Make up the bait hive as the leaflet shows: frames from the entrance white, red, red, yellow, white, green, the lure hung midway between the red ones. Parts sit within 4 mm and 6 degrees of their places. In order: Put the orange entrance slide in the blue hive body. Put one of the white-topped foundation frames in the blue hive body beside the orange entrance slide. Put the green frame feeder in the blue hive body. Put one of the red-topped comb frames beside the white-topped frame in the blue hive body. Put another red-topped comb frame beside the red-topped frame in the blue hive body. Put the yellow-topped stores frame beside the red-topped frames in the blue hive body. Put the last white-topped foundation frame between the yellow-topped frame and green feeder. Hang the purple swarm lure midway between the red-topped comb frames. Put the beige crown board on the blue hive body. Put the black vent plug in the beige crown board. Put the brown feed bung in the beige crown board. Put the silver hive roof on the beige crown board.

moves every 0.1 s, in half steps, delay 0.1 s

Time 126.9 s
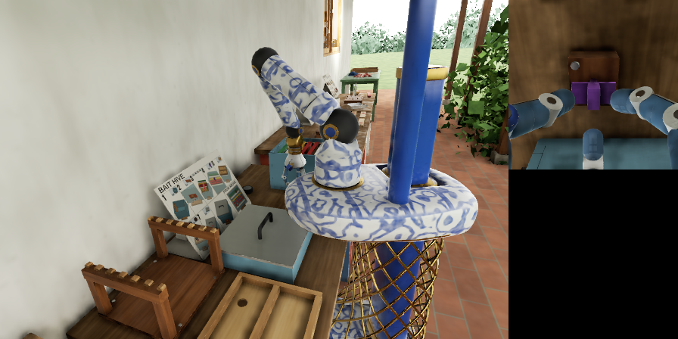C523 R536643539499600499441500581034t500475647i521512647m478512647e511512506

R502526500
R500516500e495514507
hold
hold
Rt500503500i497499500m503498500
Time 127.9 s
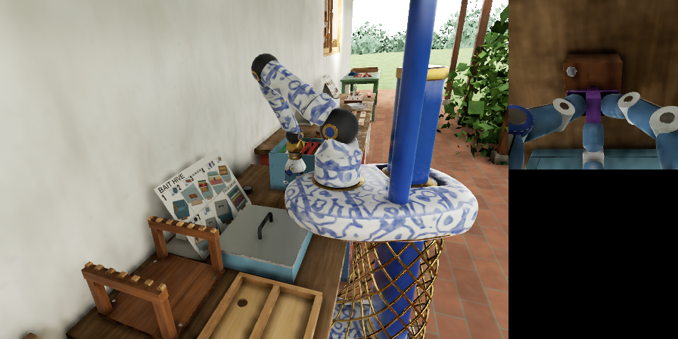C523 R536649539499600499441500581016t500484646i514508647m486508647e510516509

hold
Ri497498500
Rm502499500
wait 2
R500484500
R500466500
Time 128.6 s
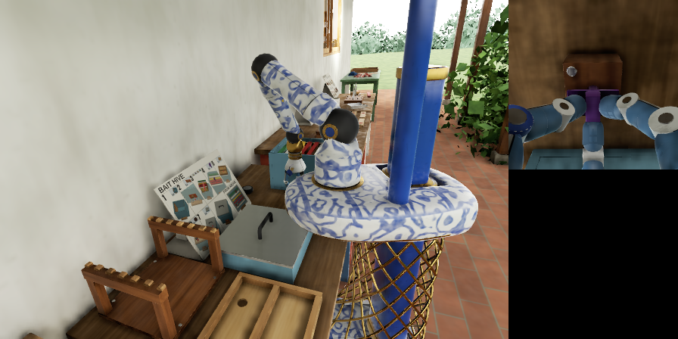C523 R536648539499600499441500581013t500485646i512507646m488507646e510516509

R500442500
R500422500
R502404502
R503394506e506444434
R506390517e508452438
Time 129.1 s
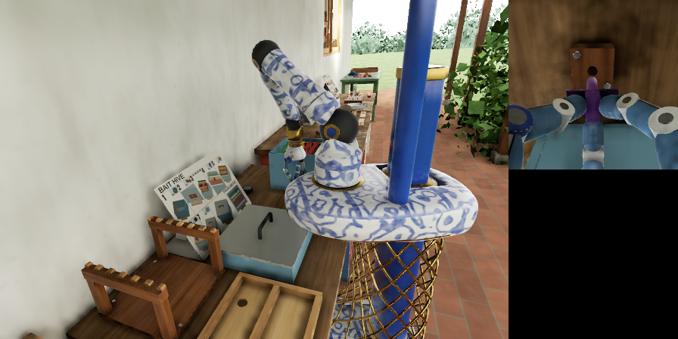C523 R536632539499600500441499581013t500485646i512507647m488507646e512504498

R510396530e512462453
R519404545e515474476
R527414560e516488500
R535430577e515504526
R539446588e514518548
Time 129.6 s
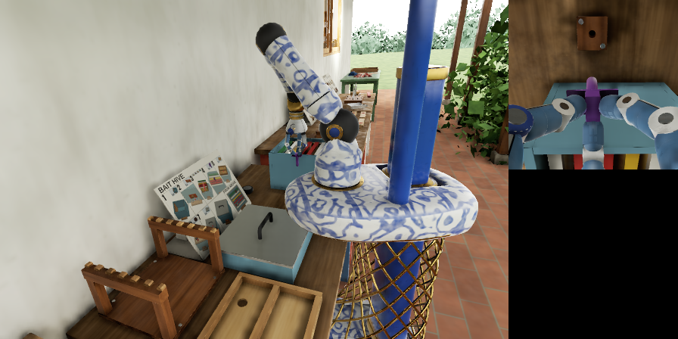C523 R540605548498600499441500581013t500485646i512507647m488507646e516495489

R542464596e516530567
R544480600e523540575
R546492603e528548580
R544498600e534552579
R544500598e541554576
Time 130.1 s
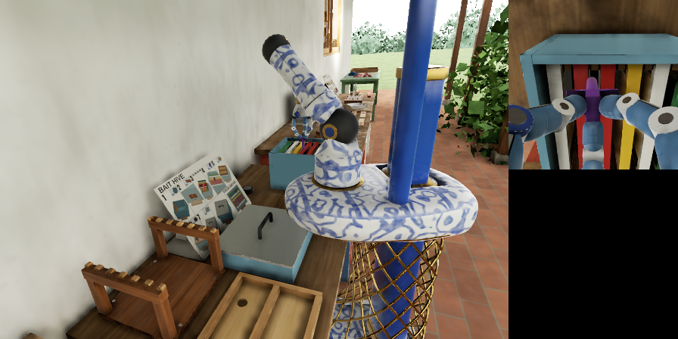C523 R551596574499600498441501581013t500485646i512507647m488507646e521504506

R542500596
R534502579
R523502555
R512500530
hold
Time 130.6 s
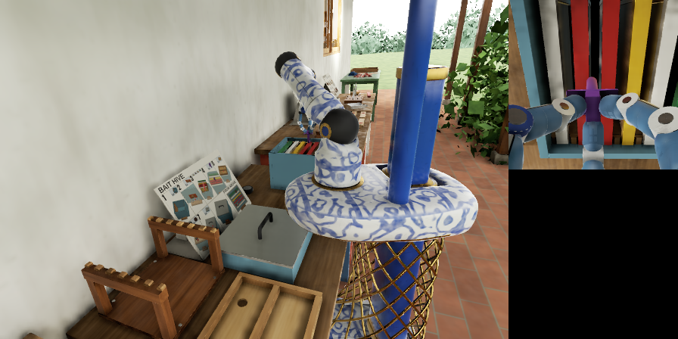C523 R561596596499600498441501581013t500485646i512507647m488507646e532517523

hold
hold
R500518502500500502500
R499536504498502504500
R499544504
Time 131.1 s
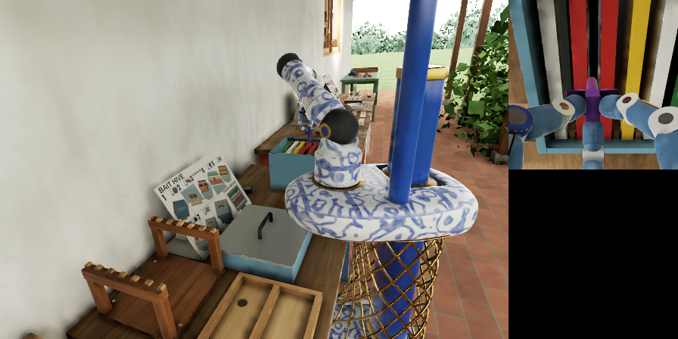C523 R561597597498600499441500581013t500485646i512507647m488507646e533518524

R500544502498500502500
R498546500
R500546500
R500544498e493522509
R500538498
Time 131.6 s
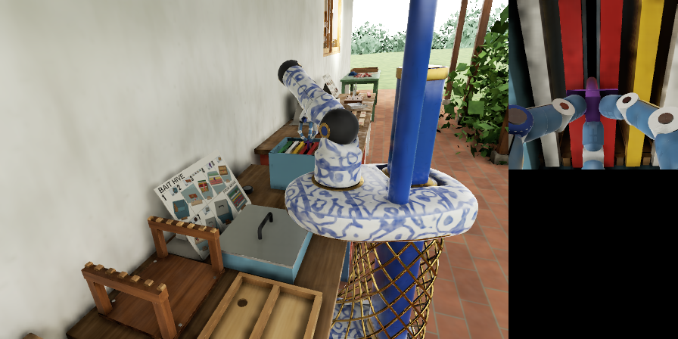C523 R561610598497600497441500581013t500485646i512507647m488507646e534524528

R500530500
R500520500t500501500i498499499
R500512500i499500500m501500500
Rt500499500i501500500m499500500
Ri501501500m499501500
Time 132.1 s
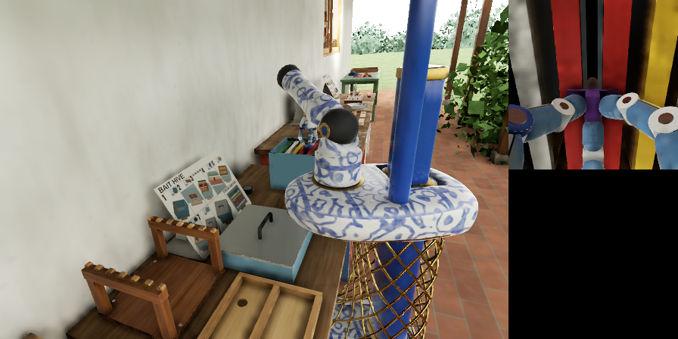C523 R561617598497600497441500581013t500485647i512507647m488507646e533527529

Rt500498500i502501500m498501500
R500498500t500497500i503501500m497502500
Rt500494500i506503500m494503500
Rt500496500
hold
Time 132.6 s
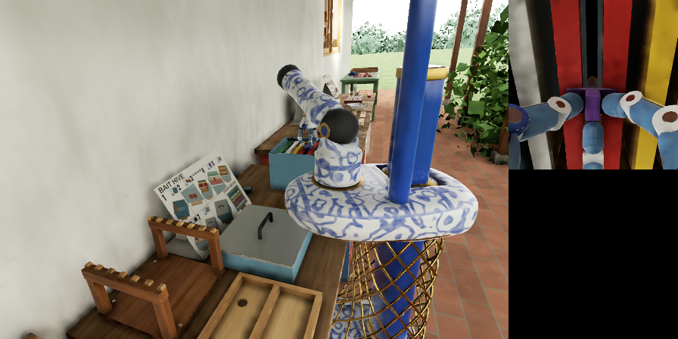C523 R561617598497600497441500581021t500481647i516509647m485509646e533527529

hold
hold
hold
R500482500
R500464500t500497500i502501500m498502500
R498448500t500492500i506503500m494504500
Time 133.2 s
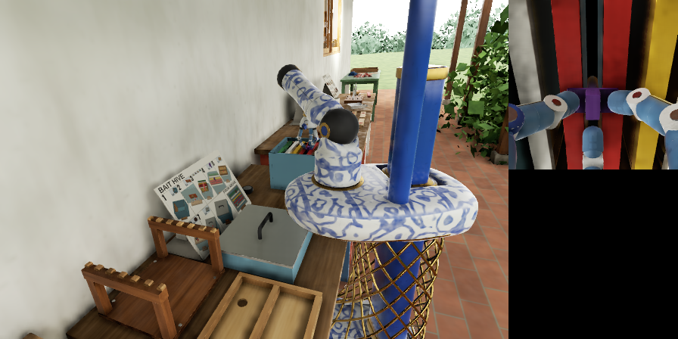C523 R561616598497600497441500581028t500479647i519511647m481511647e533527529

R497444496t500493500
R486458480
R473480462500498500500
R451494439500494500500e449462453
R438498420500494500500e439454438
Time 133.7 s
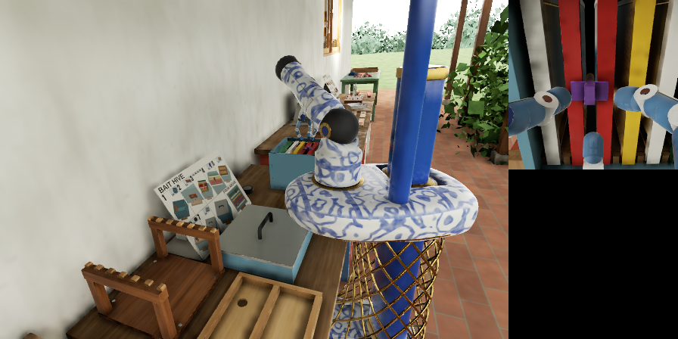C523 R558605594497600498441500581041t500471647i525514647m475514647e531518523

R431498409498494500500e441450428
R429498406498492498500
R431500411498492498500
R429500408498492500500
R429500408498492500500
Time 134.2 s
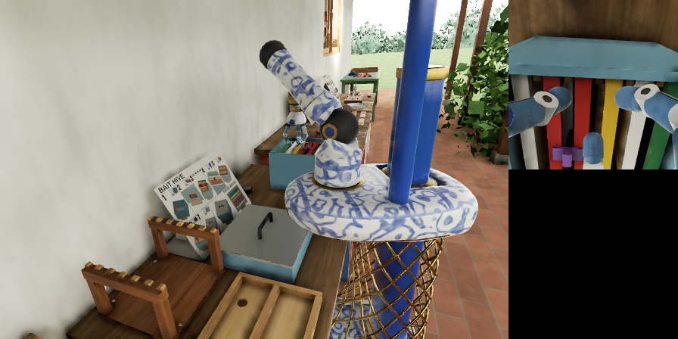C523 R541605571497600499436499577042t500471647i525514647m475514647e517505504

R429500406498492500500e472464418
R429498408498494500500
R429498408498494500500
R431500409498492500500
R431500409500492500500
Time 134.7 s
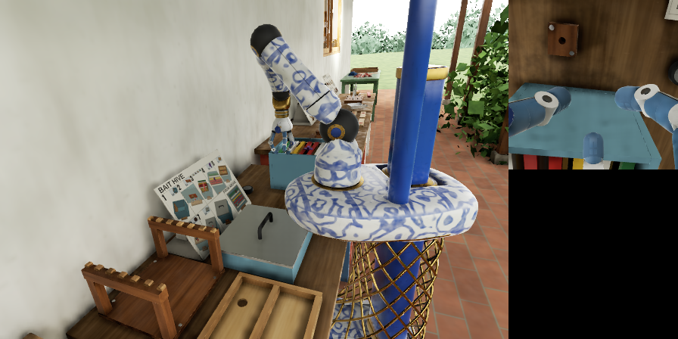C523 R522605546498600498431500572042t500471647i525514647m475514647e511495482

R431500407500492500500e500478417
R433500407498494500500e502484422
R435500407498494500500e507484426
R435500407500492500500e513486429
R438500403498492502500e515488431
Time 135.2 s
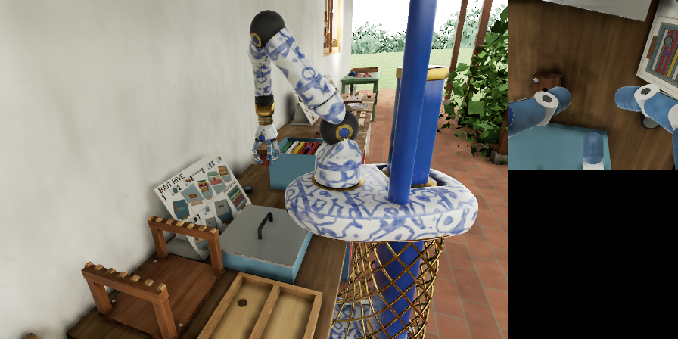C523 R505605521498600499426500568042t500471647i525514647m475514647e512489461

R438500403498492502500
R442500402498492500500
R444500398500492500500
R453498395500494500500
R461498394498494502500e528496441
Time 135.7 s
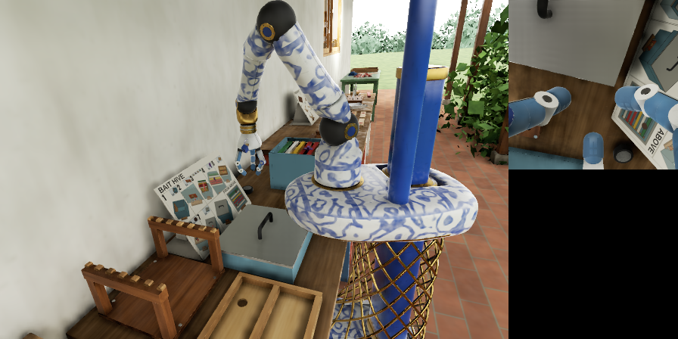C523 R489605494499600499421500562042t500471647i525514647m475514647e517487442

R465500391498492502500e532498441
R471500392500492500500
R480500389498492500500
R488500388498492502500
R492500386498492502500e544500455
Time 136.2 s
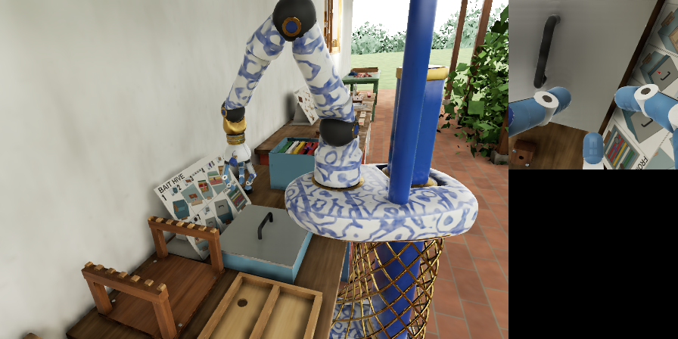C523 R481605464499600499418500557042t500471647i525514647m475514647e526486427

R496500385498492500500
R500500385498492500500
R504498388498494500500
R508498386498494500500e543510459
R512500387498492500500e543514459
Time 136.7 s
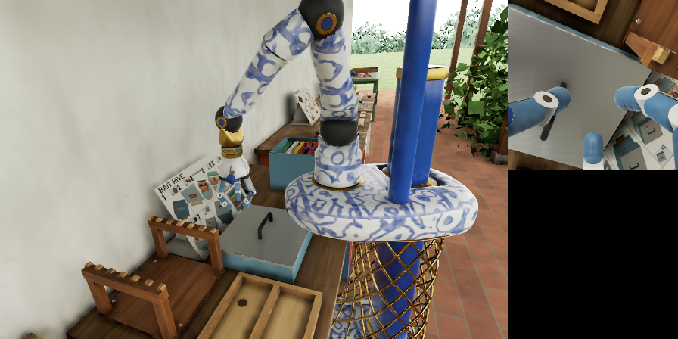C523 R481605434500600499414500551042t500471647i525514647m475514647e538487415

R517500385498492500500
R518500387498492500500
R520502388498492500500
R522508390498492500500
R521524394498494500500e526532455
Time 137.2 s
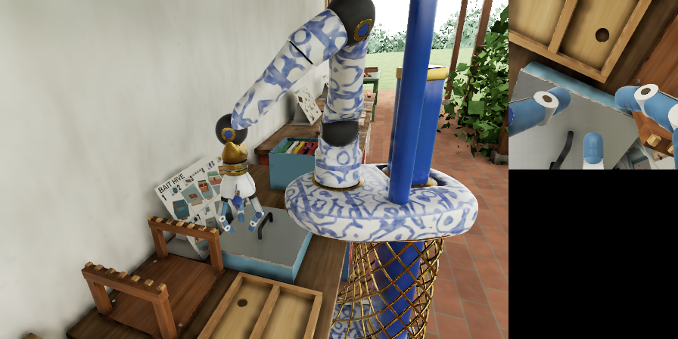C523 R486605404500600499411500545042t500471647i525514647m475514647e549491404

R520542402498494500500
R516568417498494500500
R512588439498496500500
R506604465e472562450
R500610484498498502500e463564457
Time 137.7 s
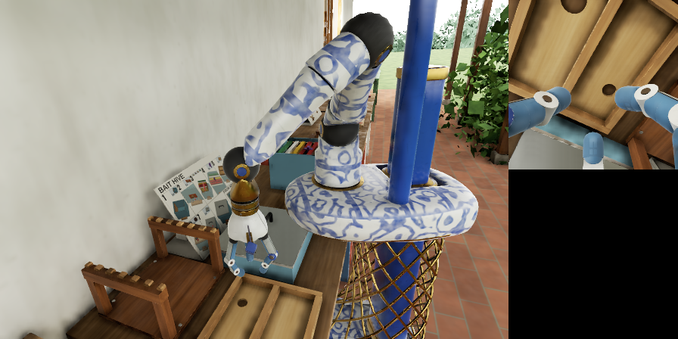C523 R492619380501600500408501540042t500471647i525514647m475514647e552503391

R499612496e456564464
R498608502e453564470
R498588504
R498562504
R499534504
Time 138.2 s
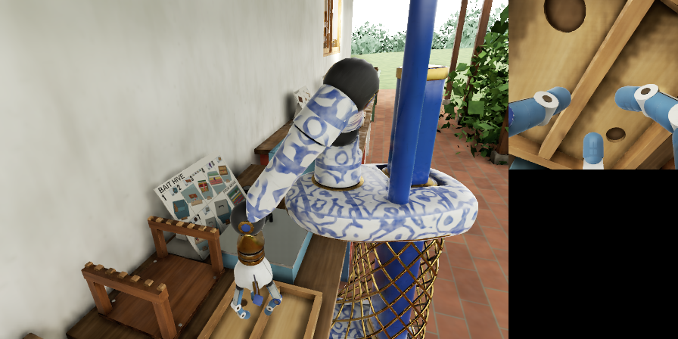C523 R492647377500600500408500539042t500471647i525514647m475515647e542521381

hold
hold
hold
hold
R500514512500500498500
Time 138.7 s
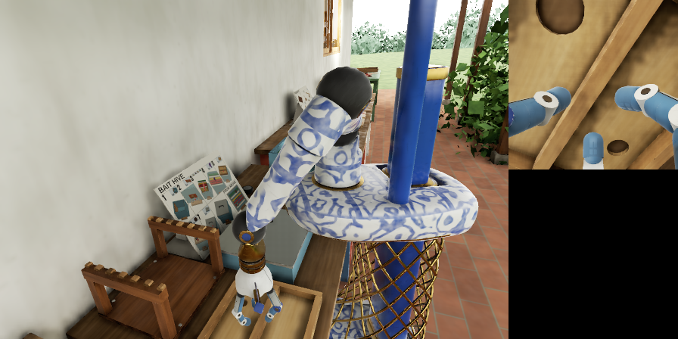C523 R492651377500600499408500540042t500471647i525514647m475515647e540523381

R503528521
R502532518
R503528510
R501526504
R500526502
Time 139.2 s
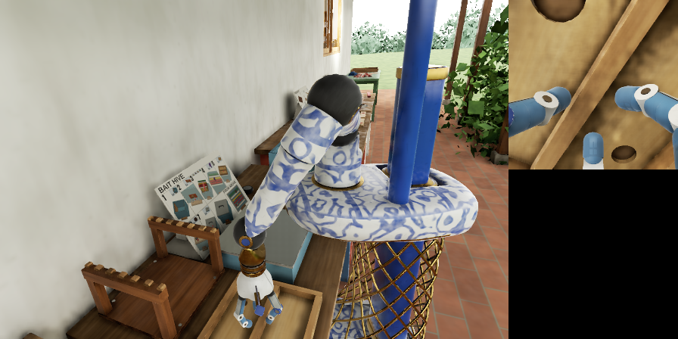C523 R493657381501600499408501540042t500471647i525514647m475515647e535526381

R500516500e499516494
hold
hold
Rt500503500i497499500m502499500
Rt500509500i492496500m507496500
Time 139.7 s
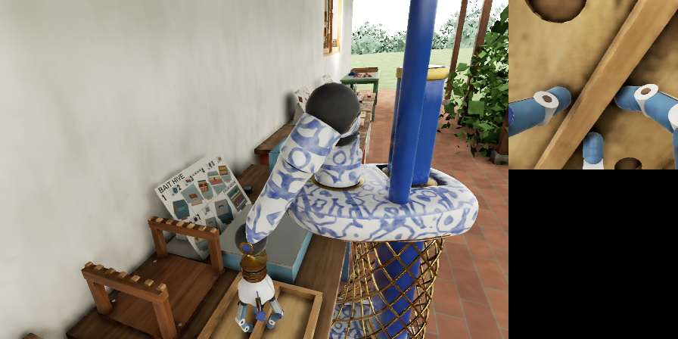C523 R493661381501600499408501540042t500471647i525514647m475515647e535529380

Rt500512500i489494500m510494500
Rt500503499i496498499m504498499
Rt500508496i489494494m511494495
Rt500516491i481489487m519489488
Rt500522488i476485483m524486483
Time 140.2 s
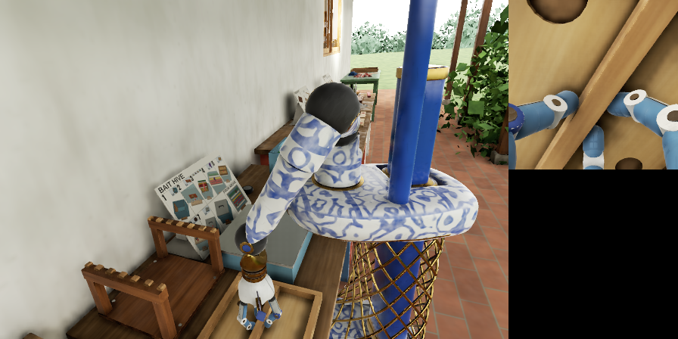C523 R493661381501600499408501540024t500478646i516510646m484510645e535529380

Rt500522488i484487488m516488488
Rt500525487i489487492m511487492
Ri490486492m510487492
Ri490485492m509486492
Rt500524487m509485491
Ri491484491
R500490500
R500476500t500524487i492484491m508484491
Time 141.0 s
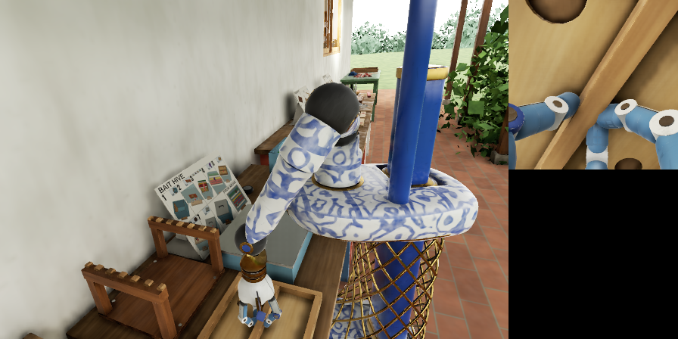C523 R493661381501600499408501540011t500480646i506508642m494508641e534529380

R498452500
R500428500
R500404500i493483492m507484492
R500390500e549434526
R500386500
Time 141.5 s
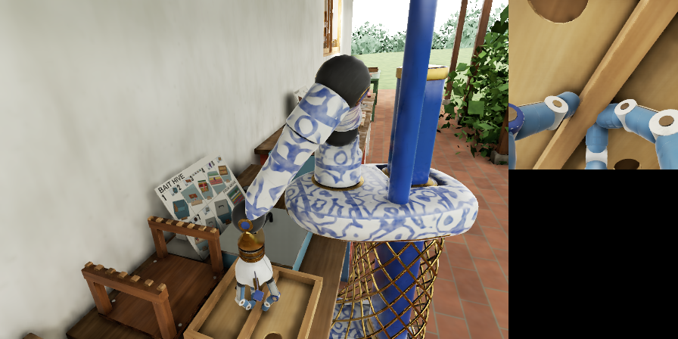C523 R493644381500600499408501539011t500479646i506507642m493507642e540518383

R502386500t500525486i495483492m506484492
R500386500
R500386500m505484493e544448538
R500386500i496482493
R500386498
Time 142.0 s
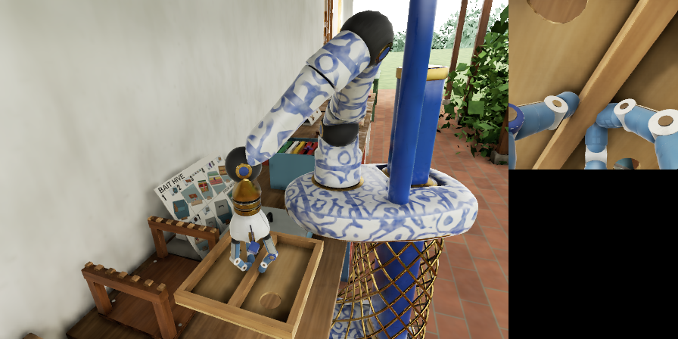C523 R493614381501600499408501539010t500479646i506507642m493507642e553501393

R500386502t500526485i497482493m504483493
R497386506e528462546
R496400520i498482493m503483494
R489422543
R483452572
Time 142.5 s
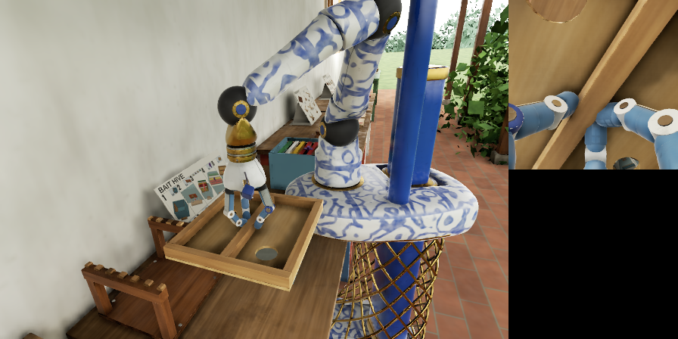C523 R492586384501600499408501539010t500479646i506507642m493506642e561489407

R478476594i498482494m502483494
R474490608
R474496610e477482537
R476498612e477486535
R478498610
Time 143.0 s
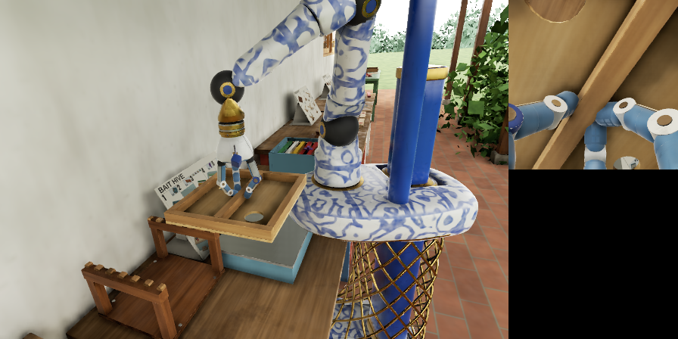C523 R486582410501600498408502539010t500478646i506506642m493506642e557482420

R480496612
R484496613
R486496613t500528484i499483494
R492498612
R496498614
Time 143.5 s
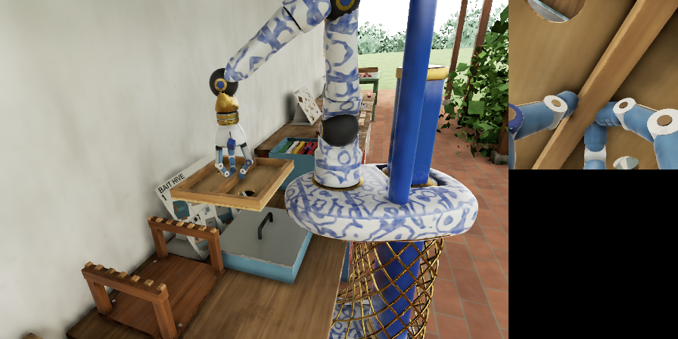C523 R481582439501600498408501539010t500478646i506506642m493506642e550478432

R500496613e482496530
R504496615e482498528
R508498614504502501500
R514498615
R520496613502500500500
